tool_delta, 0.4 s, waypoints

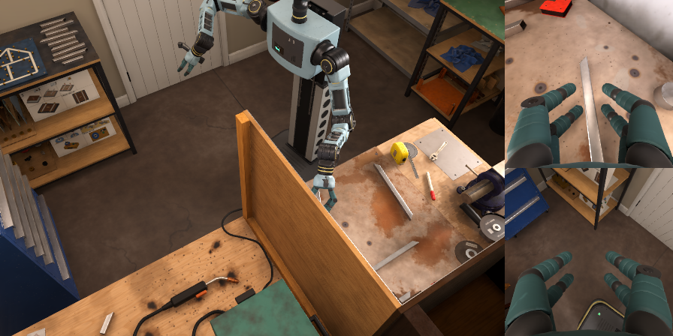R -359 1359 1576, -55 82 14, 25 0 97, 46, tips 19 -31 131, 19 31 131, -19 31 131, -19 -31 131. L 247 1403 800, -10 71 -70, -99 0 13, 35, tips 19 26 131, 19 -26 131, -19 -16 131, -19 27 135. Base. Camera 1454, -1 82 58, 100 2 0

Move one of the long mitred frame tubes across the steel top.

R500500499500500500499t500500500i500500500m500500500r500500500 L523500465500500500499t500500500i500500500m500491501r500499496 B500500500
